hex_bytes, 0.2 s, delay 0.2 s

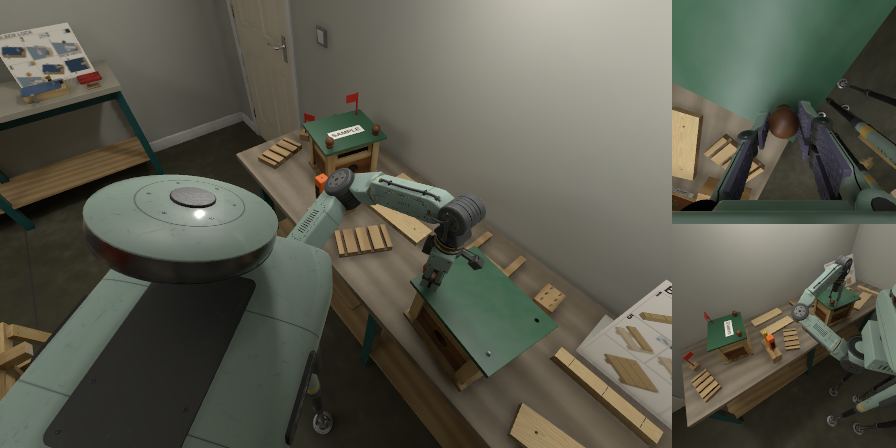R 251 709 417, 0 100 0, -51 0 -86, 33. Base. Camera 957, 0 76 65, 100 0 0

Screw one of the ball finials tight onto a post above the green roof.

8008008008017FF544A45800800800
